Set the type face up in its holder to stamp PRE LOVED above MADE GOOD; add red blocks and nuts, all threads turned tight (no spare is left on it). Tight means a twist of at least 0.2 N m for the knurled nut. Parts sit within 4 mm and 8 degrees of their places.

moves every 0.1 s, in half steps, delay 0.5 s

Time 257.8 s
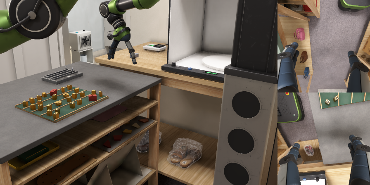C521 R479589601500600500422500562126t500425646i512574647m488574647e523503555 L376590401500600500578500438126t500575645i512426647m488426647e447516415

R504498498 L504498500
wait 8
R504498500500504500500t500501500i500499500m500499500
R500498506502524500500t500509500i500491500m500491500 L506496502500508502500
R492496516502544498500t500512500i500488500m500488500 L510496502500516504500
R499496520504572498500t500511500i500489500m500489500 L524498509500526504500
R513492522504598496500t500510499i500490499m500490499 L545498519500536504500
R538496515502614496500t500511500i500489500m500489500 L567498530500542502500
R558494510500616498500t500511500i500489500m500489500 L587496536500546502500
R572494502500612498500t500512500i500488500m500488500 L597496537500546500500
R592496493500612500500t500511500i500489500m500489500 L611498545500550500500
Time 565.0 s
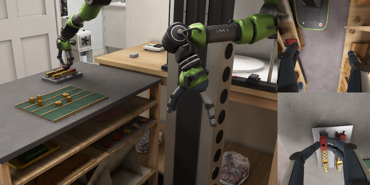C521 R395617670502600497583496445013t500484645i512514646m488514646e453516603 L539597462500600500573500432126t500575645i512426647m488426647e609526491

hold
hold
hold
Rt500507498i500494498m500494498
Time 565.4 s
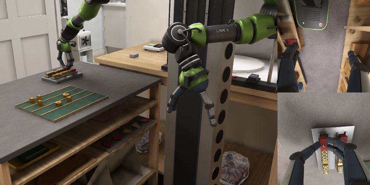C521 R395619670502600497583496445013t500484645i512514646m488514646e452514605 L539597462500600500573500432126t500575645i512426647m488426647e609526491

Rt500501500i500499500m500499500
Rt500499500i500502500m500501500
Rt500497500i500503500m500503500
Rt500496500i500504500m500504500
hold
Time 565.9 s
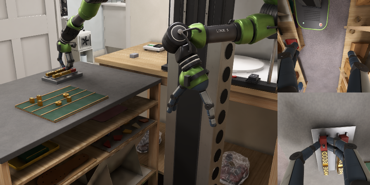C521 R395620670502600497583496445013t500484645i512514646m488514646e451514605 L539597462500600500573500432126t500575645i512426647m488426647e609526491

Ri500503500m500504500
Rt500499500
Rt500499500
Ri500501500
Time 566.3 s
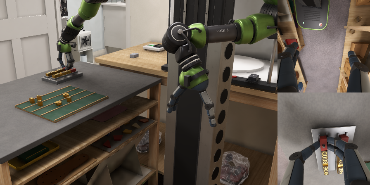C521 R395620670502600497583496445019t500481645i512517647m488517647e451514605 L539597462500600500573500432126t500575645i512426647m488426647e609526491

hold
hold
R502484500t500496500i500504500m500504500
R502468500
R502446500
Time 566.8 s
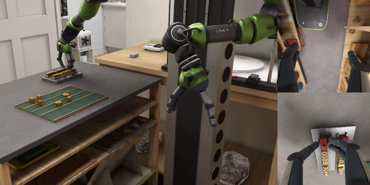C521 R395620670502600497583496445025t500478645i512521647m488521647e451514605 L539597462500600500573500432126t500575645i512426647m488426647e609526491

R502430496500498500500
R504418492500496500500
R506414482500492500500
R509414464500480500500
R512416440500466500500
R520416409500448498500
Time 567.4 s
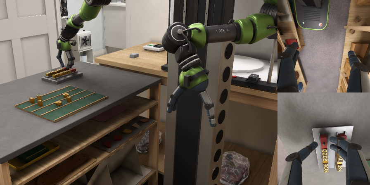C521 R395614670502600497583497445033t500475646i512524647m488524647e456519600 L539597462500600500573500432126t500575645i512426647m488426647e609526491

R527414381500434498500
R530414361500424500500
R534416349500416500500
R534424345500412500500
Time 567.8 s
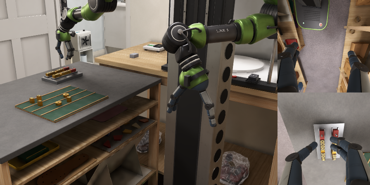C521 R396600666502600497587497451033t500474646i512524647m488525647e462525591 L539597462500600500573500432126t500575645i512426647m488426647e609526491

R534436343498410500500
R534458343498412500500
R534478343498412498500
R534492341498412498500
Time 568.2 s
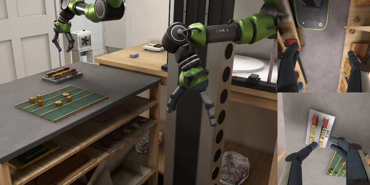C521 R400586647503600499599496486033t500474645i512524647m488525647e472532577 L539597462500600500573500432126t500575645i512426647m488426647e609526491

R534498343498412500500
R532500349498414500500
R530502359498420500500
R527502379498430500500
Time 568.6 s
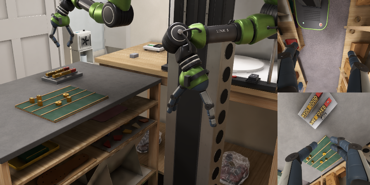C521 R406576618504600502591496542033t500474645i512524647m488525647e481535564 L539597461500600500573500432126t500575645i512426647m488426647e609526491

R521502401498444500500
R514502434498462500500
R507500460498476500500
R504502482
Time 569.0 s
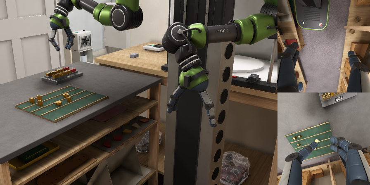C521 R412575592503600504560495580033t500474646i512524647m488525647e490536555 L539597461500600500573500432126t500575645i512426647m488426647e609526491

hold
hold
hold
hold
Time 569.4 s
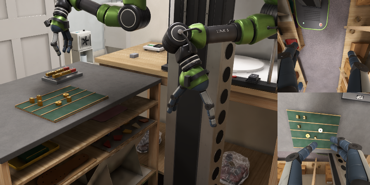C521 R415575579501600505538495592033t500474646i512524647m488525647e495535553 L539597461500600500573500432126t500575645i512426647m488426647e609526491

hold
hold
hold
hold
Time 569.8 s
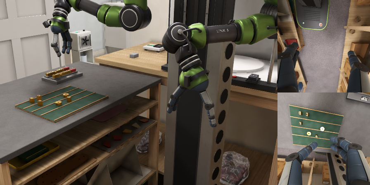C521 R415576578501600504535496594033t500474646i512524647m488525647e495535553 L539597461500600500573500432126t500575645i512426647m488426647e609526491

R500502502 L500502500
R500512500e498512500 L500512500e500512500
R500526500e498526500 L500526500e500526500
R502542500e500542500 L502542500e500542500
R502554500e500550500 L502554500e500550500
R502564500e502554500 L502564500e498554500
R502560500e500554500 L500562500e498554500
R500556500e500554500 L500556500e500554500
R500552500e500554500 L500552500e500554500
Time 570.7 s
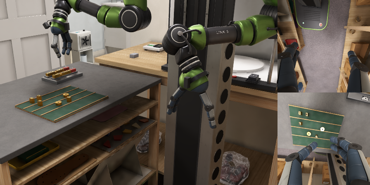C521 R415578578501600504535496594033t500474645i512524647m488525647e495538553 L539600461500600500573500432126t500575645i512426647m488426647e609530491

R500552500e498554500 L502552500e500554500
R502552502e500554500 L502552500e500554500
R502554502e500554500 L502554500e500554500
R502552500e500554500 L500554500e500554500
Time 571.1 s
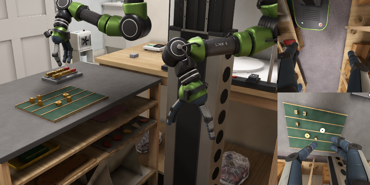C521 R415589578502600504535496594033t500474646i512524647m488525647e496548553 L539610461500600500573500432126t500575645i512426647m488426647e609539491

R500552500e500554500 L500554502e500554500
R500552500e500554500 L500554502e500554500
R500552500e498554500 L500552500e500554500
R500550500e498554500 L502550500e500554500
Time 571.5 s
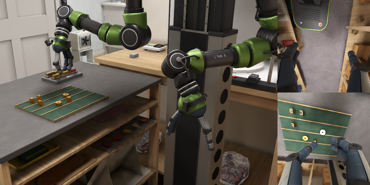C521 R415598578501600504535496594033t500474645i512524647m488525647e496557553 L539619461500600500573500432126t500575645i512426647m488426647e609548491

R502542500e498554502 L500542500e502552500
R502530500e498542502 L502530500e502542500
L500514500
hold
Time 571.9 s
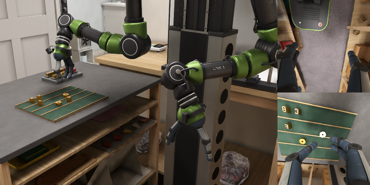C521 R415607578501600504535496594033t500474645i512524647m488525647e495566553 L539628461500600500573500432126t500575645i512426647m488426647e609557491

hold
hold
R500510500
R500518500
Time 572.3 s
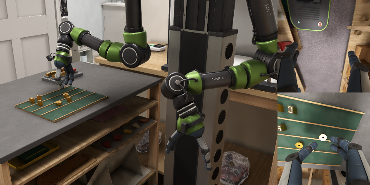C521 R415614578501600504535496594033t500474646i512524647m488525647e495573553 L539635461500600500573500432126t500575645i512426647m488426647e609564491

R500522500
R502520500
R500514500
hold
hold
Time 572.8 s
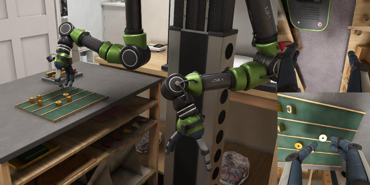C521 R415615578501600504535496594033t500474645i512524647m488525647e495573553 L539635461500600500573500432126t500575645i512426647m488426647e609564491

hold
hold
hold
hold
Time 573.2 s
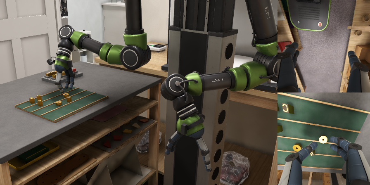C521 R415618578501600504535496594033t500474646i512524647m488525647e496573553 L539635461500600500573500432126t500575645i512426647m488426647e609564491

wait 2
R502504500
R502510502
R502526502
R502536502t500504500i500496500m500495500
R500536500t500505500i500495500m500494500
R500526500t500505500i500495500
R500514500t500505500i500495500m500494500
Rt500499500i500495500m500494500
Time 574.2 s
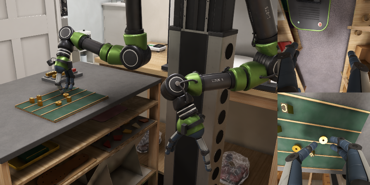C521 R415619578501600504535496594033t500474645i512524647m488525647e496573553 L539635461500600500573500432126t500575645i512426647m488426647e609564491

Rt500498500i500495500m500494500
Ri500494500m500500499
Ri500494500
Rt500503499i500499499m500497499
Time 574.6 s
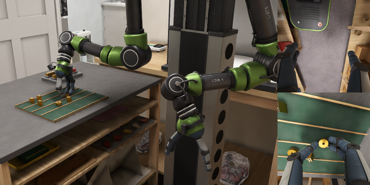C521 R415625578501600504535496594023t500479646i512520647m488519647e496573553 L539635461500600500573500432126t500575645i512426647m488426647e609564491

Rt500507498i500498498m500493499
Rt500505499i500499499m500495500
R502494500500500502500i500498499
R502484500504500508500i500497499m500496499
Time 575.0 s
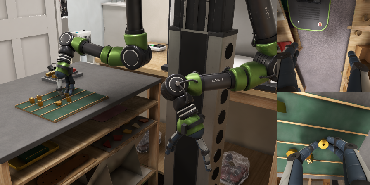C521 R415625578501600504535496594021t500478646i512515647m488516647e496573553 L539635461500600500573500432126t500575645i512426647m488426647e609564491

R502468500508498512500t500505499
R502452500514496514500m500495498
R494440510518490514500 L502500500
R483436528524480513500
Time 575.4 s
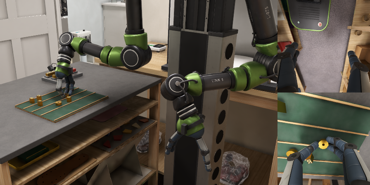C521 R415625578501600504535496594019t500479645i512515647m488515647e496573553 L539635461500600500573500432126t500575645i512426647m488426647e609564491

R468442557532464511500t500505498i500496499m500495498
R456456583538446509500t500506498m500494498
R447472609544428509500
R442488630550414509500
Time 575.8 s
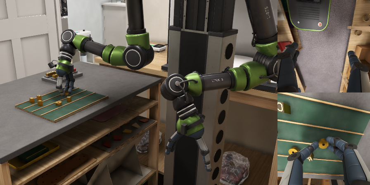C521 R415619578495599509534493594019t500479646i512515647m488515647e500573551 L539635461500600500573500432126t500575645i512426647m488426647e609564491

R442496642552404507500
R444500646550400503500
R448500645546398497500
R454500643542396489500
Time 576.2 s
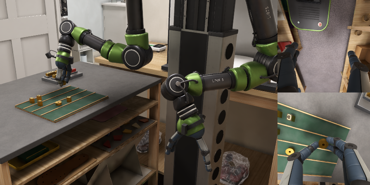C521 R409610588484595525513477596019t500479645i512515647m488515647e493574554 L539635461500600500573500432126t500575645i512426647m488426647e609564491

R460498639535394481500
R468498633529392469500
R475498627525390461500
R483496621523386453500
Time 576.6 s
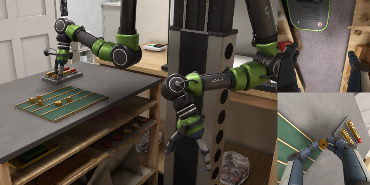C521 R397609615460584537459448575019t500479645i512515647m488515647e482574561 L539635461500600500573500432126t500575645i512426647m488426647e609564491

R491496616523382451500
R499496610523374451500
R505496604523368457500
R511496596523362461500
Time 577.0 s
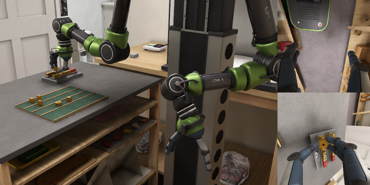C521 R391609638452585524419447525019t500479645i512515647m488515647e467570574 L539635461500600500573500432126t500575645i512426647m488426647e609564491

R516496584519368467500
R520500565517384472500
R519504543513408476500
R521512521509438478500
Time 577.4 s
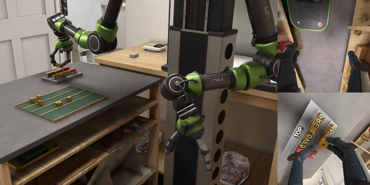C521 R389610654464593507412469466019t500479645i512515647m488515647e456563587 L539635462500600500573500432126t500575645i512426647m488426647e609564491

R514516508505462478500
R508516500501482478500m500493497
R502512498502494484500
hold
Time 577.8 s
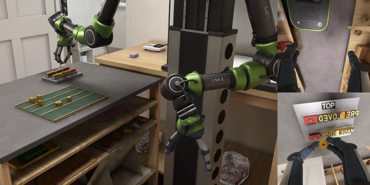C521 R392609668482598496455488412019t500479645i512515647m488515647e454560593 L539635462500600500573500432126t500575645i512426647m488426647e609564491

R502500500502500496500
hold
hold
R502498498
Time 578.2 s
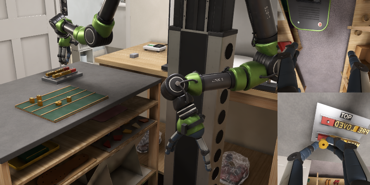C521 R395612669496600496475495403019t500479645i512515647m488514647e452559593 L539635461500600500573500432126t500575645i512426647m488426647e609564491

hold
hold
hold
hold
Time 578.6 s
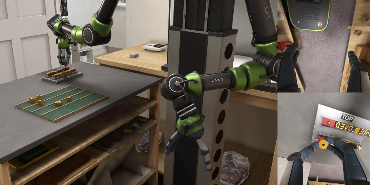C521 R395613670499600497475496403019t500479645i512515647m488514646e452559593 L539635461500600500573500432126t500575645i512426647m488426647e609564491

R504498498
hold
hold
R502496498
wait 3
R500498498
